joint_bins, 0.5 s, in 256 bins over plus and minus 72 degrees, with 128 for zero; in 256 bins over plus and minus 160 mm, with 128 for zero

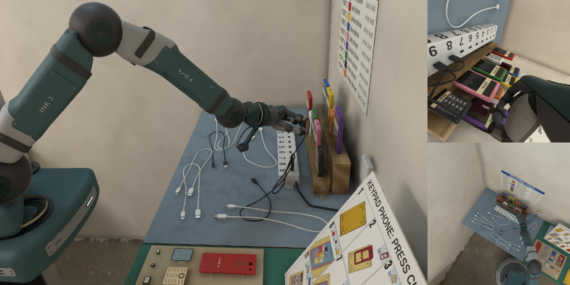R joints -34 41 98 -30 -74, 676 383 179, 91 -8 -41, 10 100 1, 0, tips 18 35 106, 19 56 109, 6 45 63. Torso joints 624. Base. Camera 601 -485 606, -19 87 -46, 98 16 -11

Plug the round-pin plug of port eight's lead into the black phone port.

131 138 117 126 117 1 128 128 128 128 128 128 128 128 128 128 128 128 128
